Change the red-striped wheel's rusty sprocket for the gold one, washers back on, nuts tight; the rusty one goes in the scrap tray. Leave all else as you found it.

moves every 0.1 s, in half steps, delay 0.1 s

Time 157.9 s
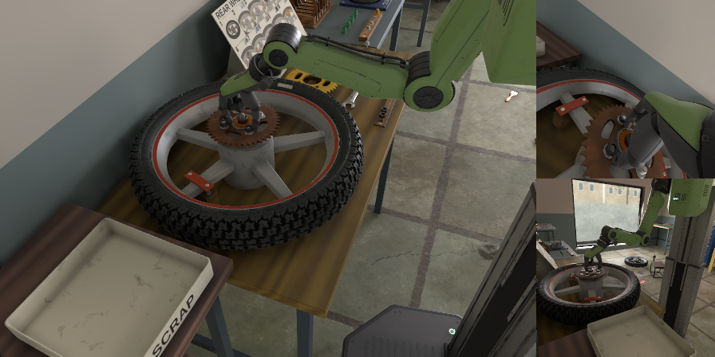C545 R477652450500600499409500542031t514513625i514576626m507543574r490540566e570618427

R479500499i501506500
R483498494499500502500t502503500
R486498489i501500500
R490500486496500502500i500497500
R495500485t506501500
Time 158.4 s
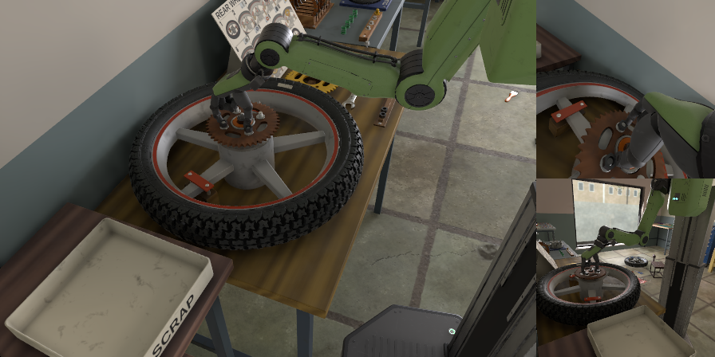C545 R473652450499600499409500542032t512516624i515582626m507543574r490540566e567617427

R501500484497502501500t506498500i500496500
R506502483497502501500t506496500
R512502484497500501500t504494500
R517502487t502493500
R521502489t500492501i500495500
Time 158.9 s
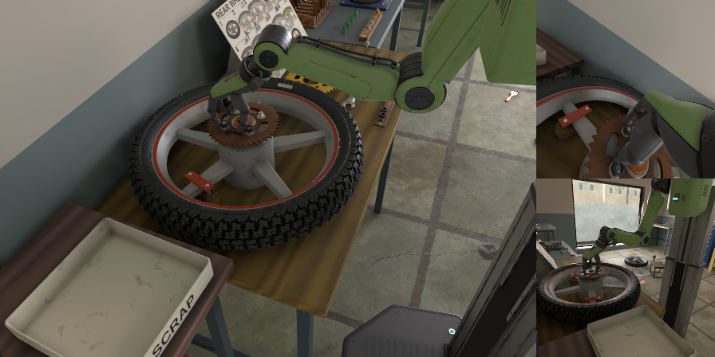C545 R472652446498600496409499542027t518521624i515581626m507543574r490540566e567617425

R523504493t498490501i500493499
R525504497t496490501i500491499
R527504502501500498500t495491501i500489499
R526502511502500497500t494493500i499487499
R522502518502502497500t494497500i498487499
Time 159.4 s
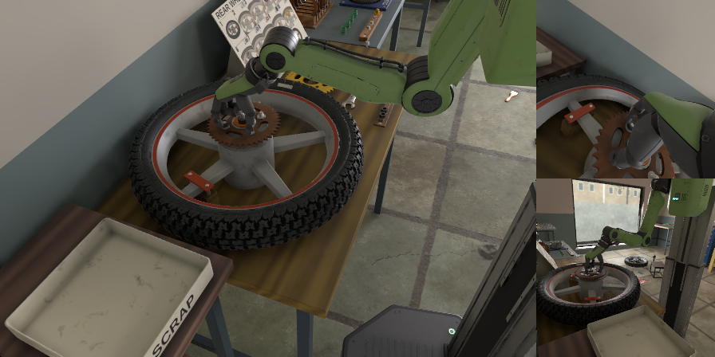C545 R476652444498600496409499541037t518511625i518582625m507543574r490540566e571619424

R514502523504502498500t498503500i498492499
R504502521t500505500i498500500
R494500513503500499500t501505500i499505501
R489500510i500506501
R488500509501500498500i500506501
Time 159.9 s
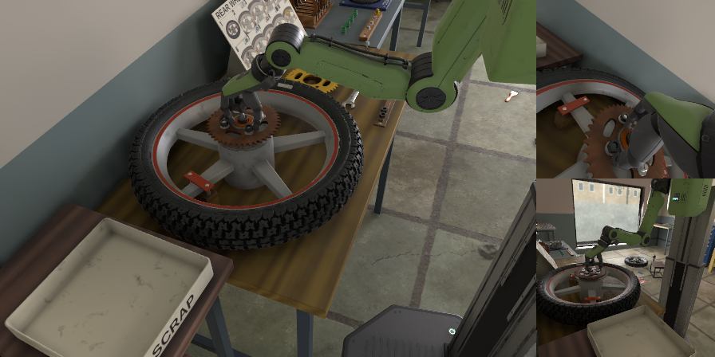C545 R478652449499600499409500542031t514513625i515573625m507543574r490540566e572618426

Rt501503499i501506500
R493498503i500506500
Rt501502500
Ri500505500
Rt501501500
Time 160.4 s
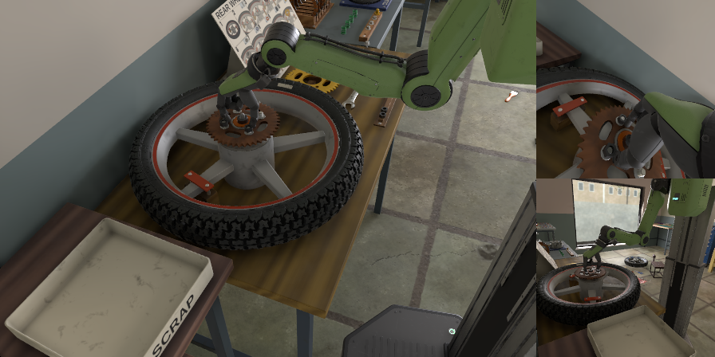C545 R477652451500600499409500542031t515515624i515578625m507543574r490540566e570618427

hold
hold
R491500499i501502500
R486500501
R483500497i501501501
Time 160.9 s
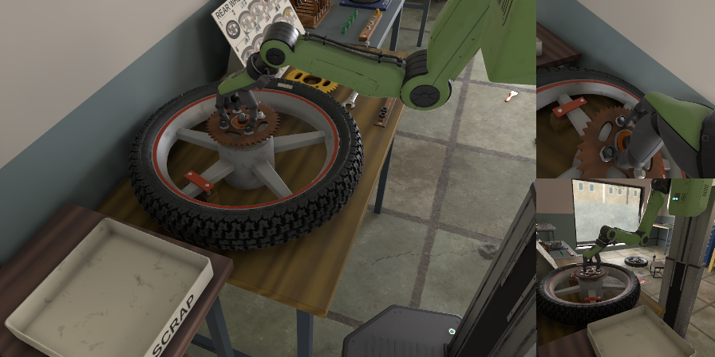C545 R476652451500600499409500542032t514515624i515580625m507543574r490540566e569617427

R481500493499500502500
R483500489498500503500t503502501
R488500485496500502500i500498500
R494500482t506501501i500498500
R499500483497500501500i500498499
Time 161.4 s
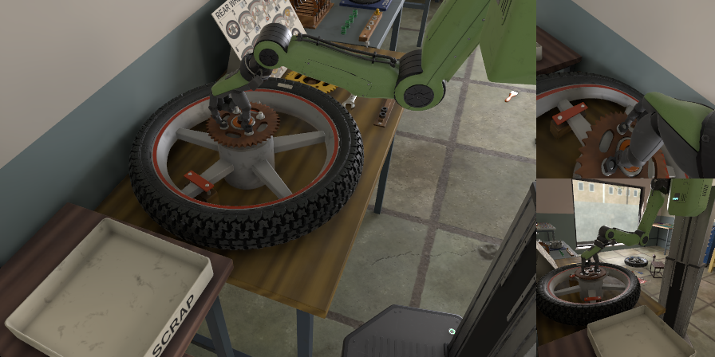C545 R472652449498600498409500542028t512520624i515581626m507543574r490540566e566617426

R506502483497500501500t507495500i500497499
R512502484497502501500t505494500
R518502485t503492500i500497500
R521502489t500491500
R523504493t497490500i500493500
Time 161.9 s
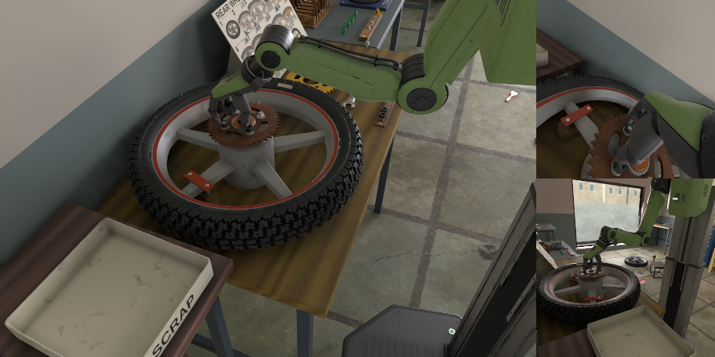C545 R473652446497600496409499542029t521519624i515584625m507543574r490540566e567618424

R525504497i500491500
R525502501501500498500t495496500i499488499
R524504510502500497500i498485499
R520504517t497503500i498484499
R516502524504502498500t499504500i497488499
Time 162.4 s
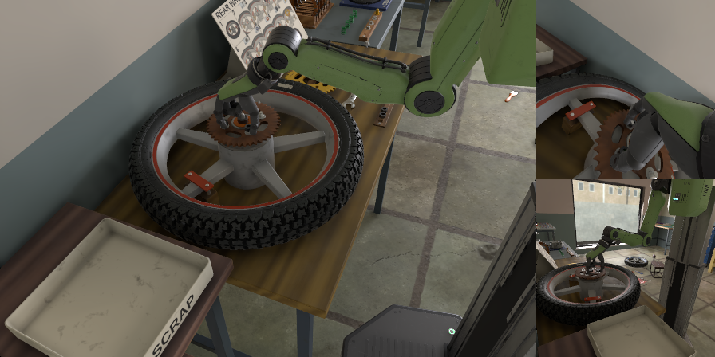C545 R477652445499600497409500541033t515510624i516574625m507543574r490540566e572619424

R505500522t500504500
R495500516503500499500i499505501
R489500510i500507501
R488500509501500498500i500507500
R486500508i500507500
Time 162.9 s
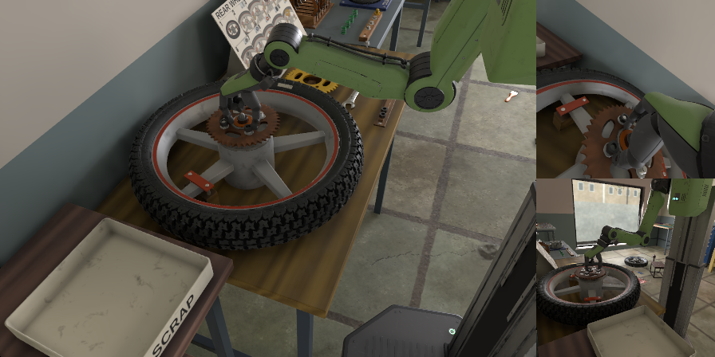C545 R477652450499600499409499542030t515514624i515574625m507543574r490540566e571618426

R482498506t501501500i501507500
R479500499
R480500495i501506501
R484498488497500501500
R490498486496500502500t503501500i500501500
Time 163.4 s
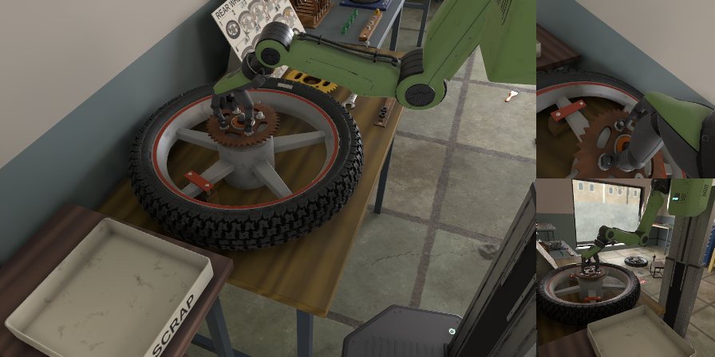C545 R473652451499600499409500542032t513515624i515582625m507543574r490540566e567617427

R496500483t504499501i500497500
R502502482496500502500t504497501
R508502484t503495501
R511502486497500501500t502494501i500497500
R516504486t500493501
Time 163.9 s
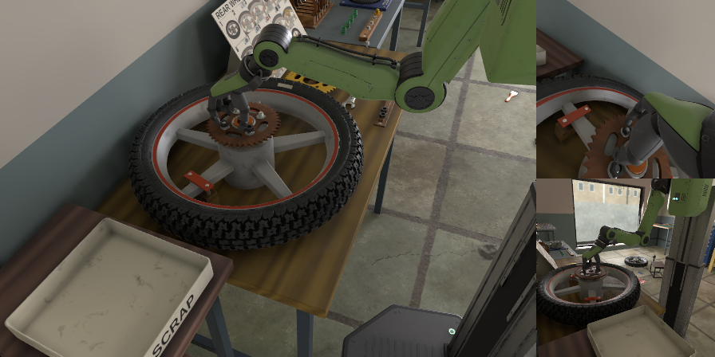C545 R472651446498600496409499542029t518519625i515582626m507543574r490540566e567618425

R520504487t498493500
R524502491t496494500i500494500
R526502495t495495499i499491499
R528502501t495497499i499489499
R527502510502502497500t496500500i498489499
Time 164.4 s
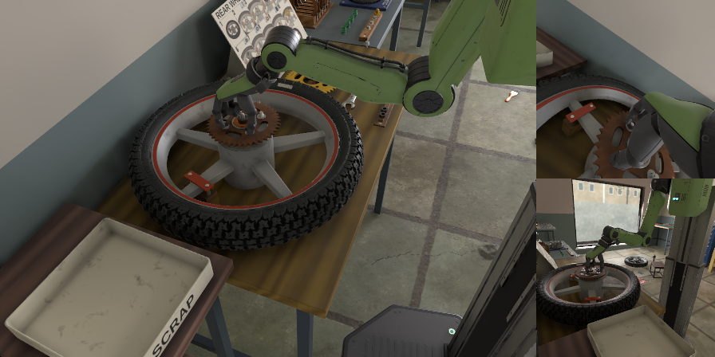C545 R477652444498600496409499542035t515511624i517578625m507543574r490540566e571619423

R522502518504502498500t499503500
R513500520504500498500i499502500
R504500521506500499500t501503500i500504501
R498500522507500497500i500504501
R491498525
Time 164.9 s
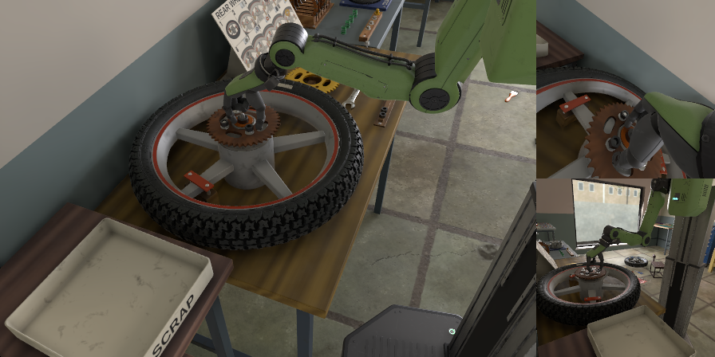C545 R480652449499600500409499542031t514514624i515577625m507543574r490540566e574619426

R486496527504500498500i500501500
R488498519
hold
R500498500500500500500
hold
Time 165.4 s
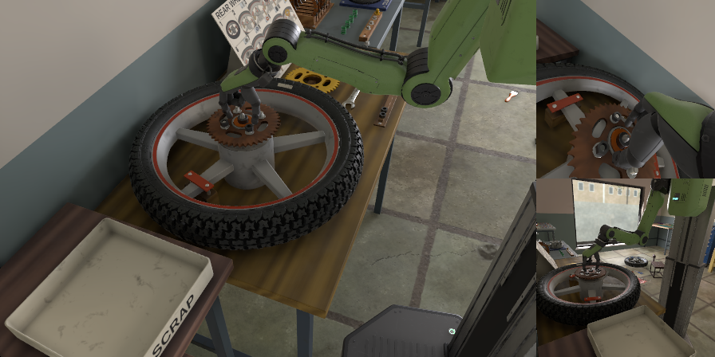C545 R478651453501600502409500542031t515515625i515579626m507543574r490540566e571618429

R499500497
R494504491497500501500
R490504482496500502500
R486502484496500502500
R485502493
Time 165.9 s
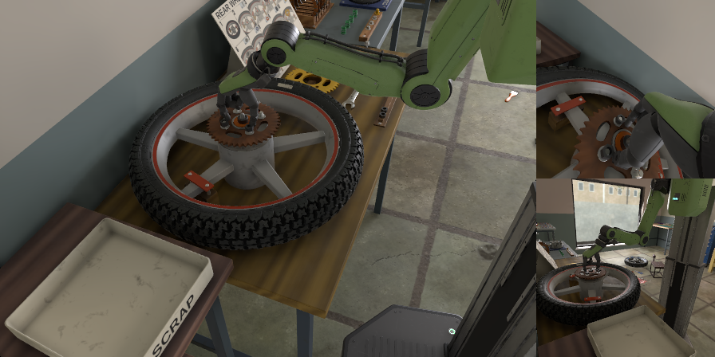C545 R476652451500600500409500542031t515515625i515579626m507543574r490540566e570618428

R483500497497500501500
R483500494t502500500
R486500489497500501500
R490500486496500502500i501500500
R498500485t503498500
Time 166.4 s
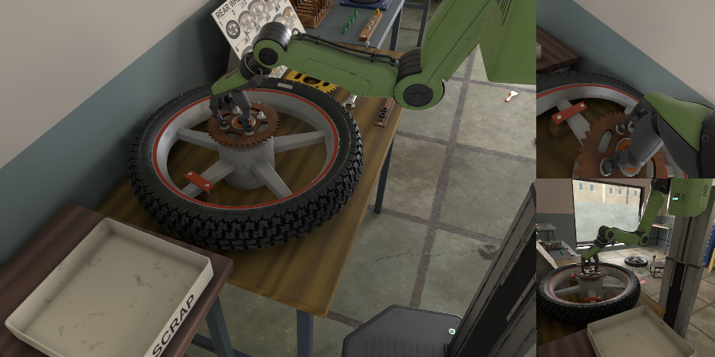C545 R472652449499600498409500542029t513518624i515579626m507543574r490540566e566617426

R502502485497500501500t503497500
R509502485497500501500t503495500
R513502487t502494500
R517502487t500493500
R520504491500500500500i500496499
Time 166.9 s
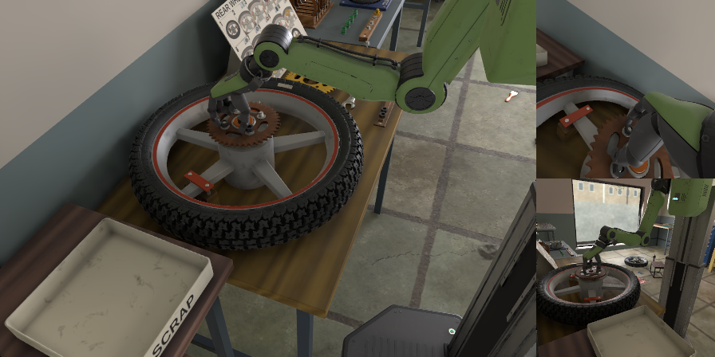C545 R472652446498600496409500542030t519517624i516582626m507543574r490540566e567617425

R522502495t496494500i499495499
R523502500t496497500i499493499
R522502506t496499501i499490500
R520502513502502497500t496501501i498490500
R519502519504502498500t498502500i497492499
